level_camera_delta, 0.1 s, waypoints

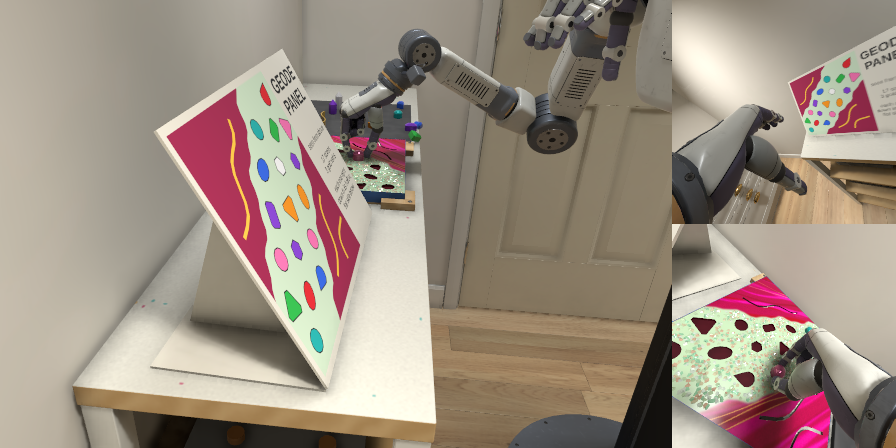R 51 366 1043, -2 100 -1, -100 -2 -3, 9, tips 16 30 124, 16 62 126, 7 45 63, -10 43 56, -22 42 51. L 250 94 584, -32 94 -13, 86 34 37, 96, tips 15 12 123, 21 -106 124, 4 -106 125, -13 -107 122, -28 -104 102. Base. Camera 1257, 1 45 89, 100 -2 0

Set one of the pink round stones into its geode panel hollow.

R500501500500500500491t500499500i500499500m500500501r500500500l500500500 L499500500 B500500500
